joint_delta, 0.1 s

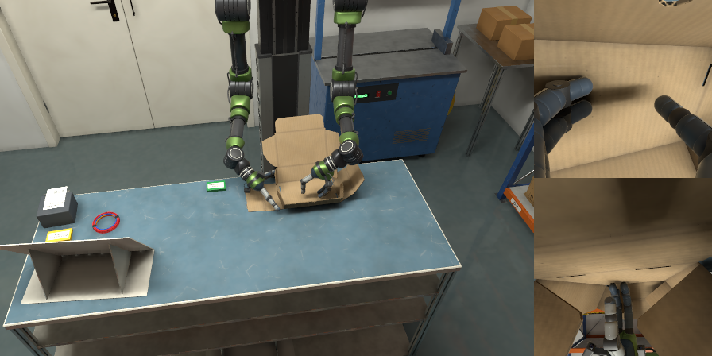R joints 13 -11 85 69 -47 158, 450 -115 814, 11 81 -57, -99 14 0, 126, tips 0 -104 126, 12 102 129, -12 103 128. L joints -9 6 80 59 -81 91, 489 12 830, -1 -33 -95, -1 -95 33, 56, tips 0 38 145, 12 -35 147, -12 -36 147. Torso joints 706. Base. Camera 1649 -311 2055, -72 9 -69, 15 99 -3

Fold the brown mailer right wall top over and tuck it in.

R483512491497510509500t500500499i500500500m500499501 L505503475514505476513t500501500i500485501m500489502 T499
